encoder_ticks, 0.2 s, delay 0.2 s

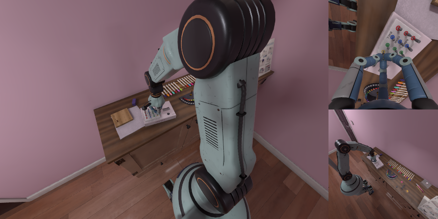R joints 2 15 116 0 42 12, 417 -11 97, 0 0 -100, 97 -23 0, 3, tips 0 -9 146, 8 5 146, -9 5 146. Torso joints 290. Base. Head -31 52. Camera 36 171 645, 53 -32 -78, -52 -85 0
2065,2223,3364,2050,2525,2181,3,0,-9,146,8,5,146,-9,5,146,290,0,0,2048,1691,2634

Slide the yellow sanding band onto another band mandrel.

2065,2233,3368,2050,2510,2181,0,0,-1,142,-2,-1,140,2,-1,140,290,0,0,2048,1691,2635
